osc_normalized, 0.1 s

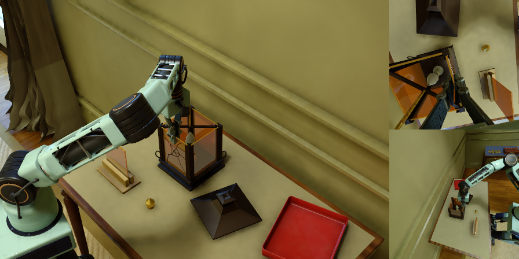R 521 109 193, 0 1 -100, -97 -25 0, 3. Base. Camera 0 -965 1285, 36 65 -66, 87 -50 -2

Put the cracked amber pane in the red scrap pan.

[0.000, 0.000, 0.017, 0.000, 0.000, 0.000, 1.00, 0.000, 0.000, 0.000]
